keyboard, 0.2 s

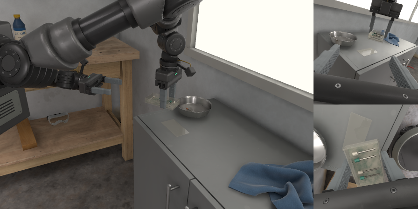R 51 388 805, 0 100 0, -49 0 -87, 57. L -157 388 921, 96 1 -27, -27 0 -96, 96. Camera 503, 1 45 89, 100 -3 0

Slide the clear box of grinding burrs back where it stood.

R> d14 f3 s37 e8 x10 L> a21 r7 w6 z4
